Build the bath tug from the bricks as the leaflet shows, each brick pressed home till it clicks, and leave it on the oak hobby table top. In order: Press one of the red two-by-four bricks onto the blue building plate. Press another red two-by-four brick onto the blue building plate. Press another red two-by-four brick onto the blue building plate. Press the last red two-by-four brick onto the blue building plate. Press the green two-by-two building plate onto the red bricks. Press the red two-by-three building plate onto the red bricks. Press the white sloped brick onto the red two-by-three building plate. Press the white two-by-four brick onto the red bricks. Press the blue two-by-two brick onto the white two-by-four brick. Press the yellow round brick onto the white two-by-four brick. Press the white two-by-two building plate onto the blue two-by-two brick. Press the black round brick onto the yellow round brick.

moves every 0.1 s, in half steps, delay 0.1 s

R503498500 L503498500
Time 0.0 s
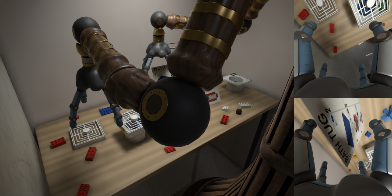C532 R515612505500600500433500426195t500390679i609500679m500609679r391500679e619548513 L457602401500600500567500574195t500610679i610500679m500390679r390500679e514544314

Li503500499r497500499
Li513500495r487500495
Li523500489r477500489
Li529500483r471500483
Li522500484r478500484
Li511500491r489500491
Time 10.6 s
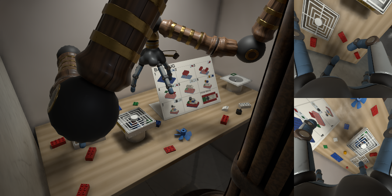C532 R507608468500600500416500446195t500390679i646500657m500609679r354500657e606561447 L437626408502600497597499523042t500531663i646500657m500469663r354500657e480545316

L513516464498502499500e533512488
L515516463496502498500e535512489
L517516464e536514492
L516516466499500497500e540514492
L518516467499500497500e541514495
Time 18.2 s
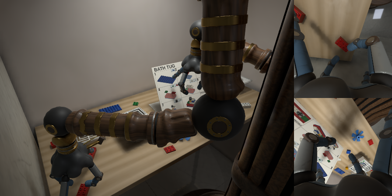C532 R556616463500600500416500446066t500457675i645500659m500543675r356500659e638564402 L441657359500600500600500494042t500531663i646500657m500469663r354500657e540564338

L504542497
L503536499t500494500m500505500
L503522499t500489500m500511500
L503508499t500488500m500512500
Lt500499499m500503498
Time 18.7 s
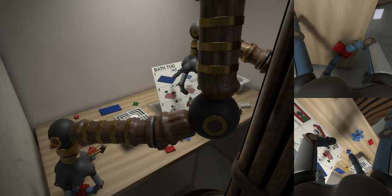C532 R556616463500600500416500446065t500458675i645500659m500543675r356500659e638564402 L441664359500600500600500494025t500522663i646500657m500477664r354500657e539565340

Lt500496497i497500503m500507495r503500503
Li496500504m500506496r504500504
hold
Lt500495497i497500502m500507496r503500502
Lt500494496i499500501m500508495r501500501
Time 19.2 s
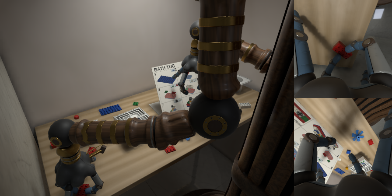C532 R556616463500600500416500446065t500458675i645500659m500543675r356500659e638564402 L441664359500600500600500494025t500522663i640500663m500478663r360500663e539564340

Li499500500m500509495r501500500
hold
L501500498t500493495m500510493
Lt500492495i495500503m500511493r505500503
hold
Lt500491494m500513492
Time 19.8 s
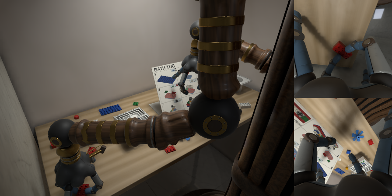C532 R556616463500600500416500446065t500458675i645500659m500543675r356500659e638564402 L441664359500600500600500494025t500522663i636500665m500478663r364500665e539565340

Li497500503r503500503
Lt500490493i497500503m500514491r503500503
L503490499
L502478501t500489493i497500502m500516490r503500502
L497452519500504500500
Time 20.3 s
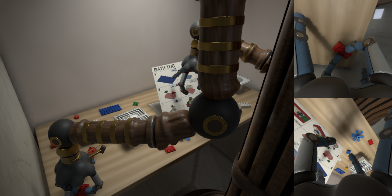C532 R556616463500600500416500446065t500458675i645500659m500543675r356500659e638564402 L441663359500600500600500494024t500522663i632500669m500477663r368500669e539564339

L491432543500510500500t500489492m500518488
L483438577498518499500t500488491i498500501m500519486r502500501
L479458607498524499500
L479478625500526500500t500487490i497500501m500520485r503500501
L482494627500528500500
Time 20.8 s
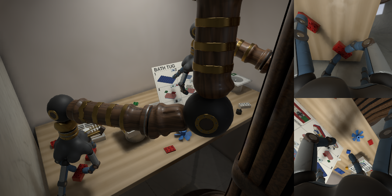C532 R556616463500600500416500446065t500458675i645500659m500543675r356500659e638564402 L436649382500600500597500477024t500521663i628500671m500477664r372500671e533566346

L486498628500528500500i498500501m500522484r502500501
L488498628500528500500t500486489i498500501m500522483r502500501
L494496626500528500500
L498496626502528501500t500485488i498500502m500524481r502500502
L502498628502528501500
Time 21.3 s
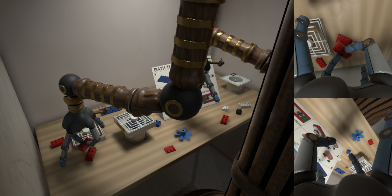C532 R556616463500600500416500446065t500458675i645500659m500543675r356500659e639564402 L432650414500600499589500454024t500521663i625500672m500477664r375500672e521566365

L504498627500528500500t500484487i497500502m500525480r503500502
L509496627500528500500
L513496627502528501500t500483487m500526479
L519498626502528501500t500483486i498500501m500527478r502500501
L522498623502528501500
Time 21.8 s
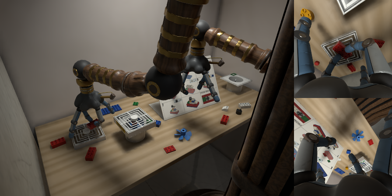C532 R556616463500600500416500446065t500458675i645500659m500543675r356500659e639564402 L434650450500600499573499431024t500521663i622500674m500477664r378500674e512561386

L524496624502528501500t500482485i497500501m500528477r503500501
L527498623502526501500
L531506619502526501500t500481484i497500501m500529475r503500501
L534518611501526498500
L526534582501518498500i498500501m500530474r502500501
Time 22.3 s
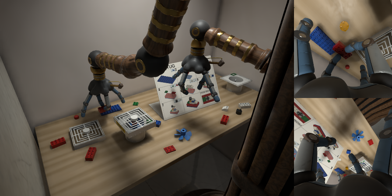C532 R556616463500600500416500446065t500458675i645500659m500543675r356500659e639564402 L441652484500600499552499415024t500521663i618500676m500477664r382500676e503551409

L515544549502510501500
L508538518502506501500
L504522502
hold
hold
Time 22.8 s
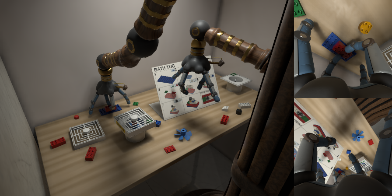C532 R556616463500600500416500446065t500458675i645500659m500543675r356500659e639564401 L444661494500600499545499411024t500521663i617500676m500477664r383500676e498544418

hold
hold
hold
L501498498
hold
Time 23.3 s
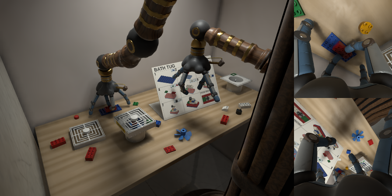C532 R556616463500600500416500446065t500458675i645500659m500543675r356500659e639564402 L444661494500600499546499411024t500521663i617500676m500477664r383500676e498544417

hold
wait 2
L504496497502498501500
L506496497
L506498497500498500500
hold
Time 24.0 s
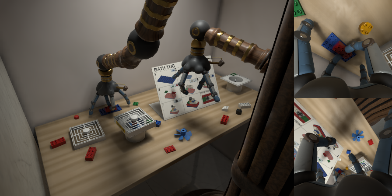C532 R556616463500600500416500446065t500458675i645500659m500543675r356500659e639564401 L445661493500600500546500411024t500521663i617500676m500477664r383500676e499545416

L501500498
L501504498
L503502499
hold
L503498499
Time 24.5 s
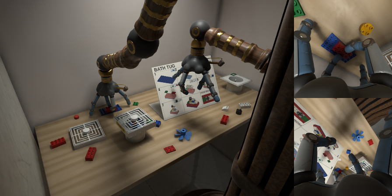C532 R556616463500600500416500446065t500458675i645500659m500543675r356500659e639564402 L445661494500600500547500412024t500521663i617500676m500477664r383500676e499544417

L499498497
L500498496
L501500494
L504502497
L503504499
L503512499
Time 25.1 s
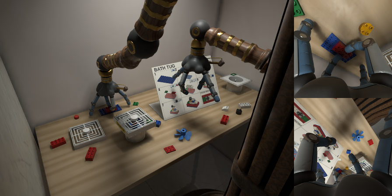C532 R556616463500600500416500446065t500458675i645500659m500543675r356500659e639564401 L445661493500600500547500412024t500521663i617500676m500477664r383500676e498544417

L503520499
L504524497
L504524497
hold
hold
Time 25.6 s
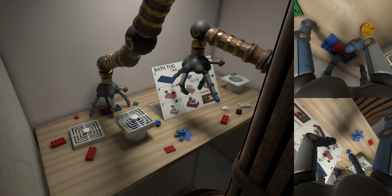C532 R557616463500600500416500446065t500458675i645500659m500543675r356500659e639564402 L444663494500600500547500412025t500523662i617500676m500478662r383500676e496542419

R510488503t500502496m500497496r498500498 L503506495
R526478507t500506492m500492489 L505492496
R558480515t500511490i501500499m500494495 L506484494
R587486519t500510496i499500500m500491496r499500499 L507474490
R591492521t500498501i502500498m500499497r497500497 L518460480
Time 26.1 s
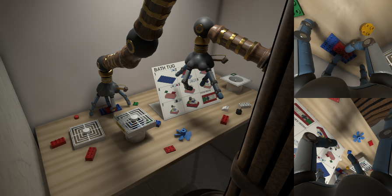C532 R565612466500600500416500446050t500467666i644500659m500536667r357500660e643562396 L445661493500600499547499412025t500522663i617500676m500478663r383500676e500546415

R579498522t500498498i503500497m500498495r497500497 L529452468
R571500524t500499496m500499497 L532450465
R568500530t500502497m500498499e500496487 L538446459
R567500536t500503499 L548440449
R570500538t500505498i502500498m500490494r498500498 L558438443
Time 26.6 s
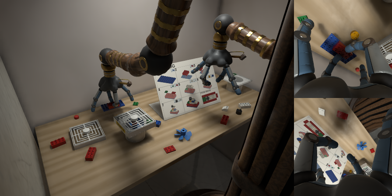C532 R586612473499600500416499446045t500467663i642500661m500531663r358500661e646560390 L453647484499600500547500412024t500522663i617500676m500478663r383500676e513558397

R578500544t500512493i499500501m500480487r501500501 L568432437
R588500556t500498500i504500496m500500501r496500496 L582424428
R593500568t500496503i505500496m500509506r495500496 L595432424
R593498577 L601458425
R587498583t500499501i504500496r496500496 L605482431
